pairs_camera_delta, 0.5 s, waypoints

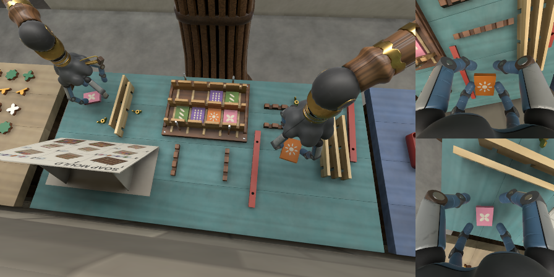R -475 -206 872, 7 32 94, -55 80 -23, 95, tips 0 -57 179, 57 0 179, 0 57 178, -58 0 179. L 278 1 669, 11 35 93, 90 -43 6, 65, tips 0 39 177, 38 0 177, 3 -46 178, -46 3 178. Base. Camera 1604, -6 -33 -94

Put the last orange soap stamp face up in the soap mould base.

R: position x=+0 y=+5 z=+13 rotation rx=-0.3 ry=+0.0 rz=+1.1 grip=+1 thumb thumb_x=+0 thumb_y=+0 thumb_z=+0 index index_x=+0 index_y=+0 index_z=+0 middle middle_x=+0 middle_y=+0 middle_z=+0 ring ring_x=+0 ring_y=+0 ring_z=+0 | L: position x=-113 y=-87 z=+38 rotation rx=-0.7 ry=-1.1 rz=-5.5 grip=-15 thumb thumb_x=+0 thumb_y=+1 thumb_z=+0 index index_x=+0 index_y=+0 index_z=+0 middle middle_x=-3 middle_y=+5 middle_z=-1 ring ring_x=+5 ring_y=-3 ring_z=-1 | base forward=+0 left=+0 turn_left=+0.0
